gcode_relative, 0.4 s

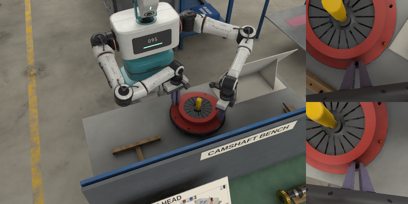R 279 69 60, 0 0 -100, 15 -99 0, 12. L 473 251 60, 0 0 -100, -59 81 0, 12. Base. Camera 1175 -345 1203, -63 20 -75, 35 93 -5

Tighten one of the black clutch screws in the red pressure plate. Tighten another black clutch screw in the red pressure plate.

T1 G91 G1 X0.2 Y0.6 Z-0.1 A0.2 B0.0 C-48.9 S21.9
T2 G91 G1 X-0.1 Y0.4 Z0.0 A-0.2 B0.4 C-50.1 S22.0
